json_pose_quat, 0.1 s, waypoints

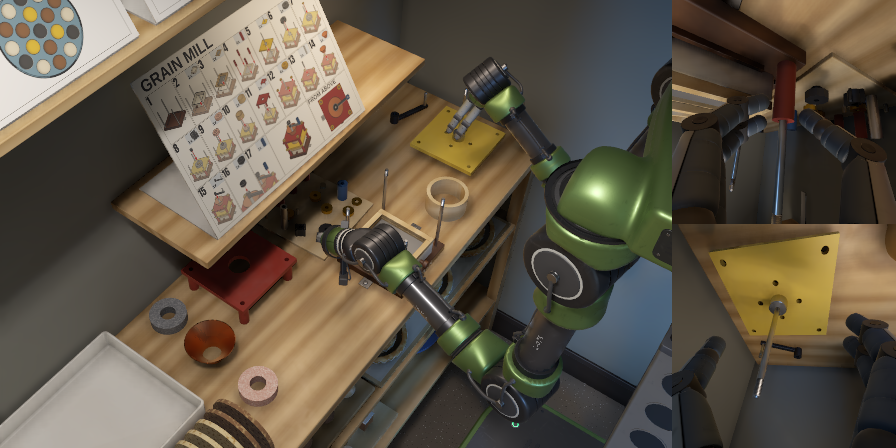R 534 -373 142, 32 -16 -93, 6 99 -15, 115, tips 0 -67 145, 12 65 147, -12 65 147. L 574 59 78, 34 -60 -73, 87 49 0, 29, tips 0 23 145, 12 -22 147, -12 -24 147. Base. Camera -57 991 1427, 38 -53 -76, -81 -59 1
{"right": {"position": [0.534, -0.373, 0.142], "rotation": [0.164, 0.015, 0.983, -0.078], "gripper": 0.115, "thumb": [0.000, -0.067, 0.145], "index": [0.012, 0.065, 0.147], "middle": [-0.012, 0.065, 0.147]}, "left": {"position": [0.574, 0.059, 0.078], "rotation": [0.318, 0.467, 0.804, -0.185], "gripper": 0.029, "thumb": [0.000, 0.023, 0.145], "index": [0.012, -0.022, 0.147], "middle": [-0.012, -0.024, 0.147]}, "base": [0.000, 0.000, 0.000]}

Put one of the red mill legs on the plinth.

{"right": {"thumb": [0.000, -0.066, 0.145], "middle": [-0.012, 0.066, 0.147]}, "left": {"position": [0.571, 0.063, 0.103], "rotation": [0.320, 0.463, 0.806, -0.185], "gripper": 0.031, "thumb": [0.000, 0.024, 0.146], "middle": [-0.012, -0.025, 0.146]}}
